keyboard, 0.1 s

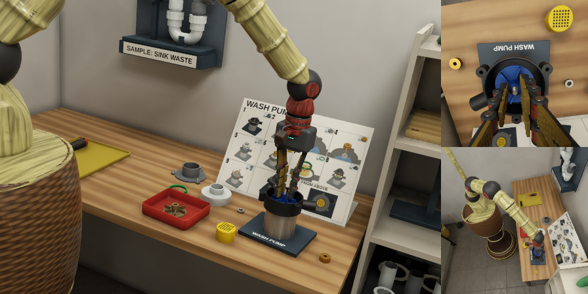R 228 528 1121, 0 100 0, -84 0 54, 18. Base. Camera 666, 4 36 93, 99 -11 0

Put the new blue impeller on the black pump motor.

> f2 x3
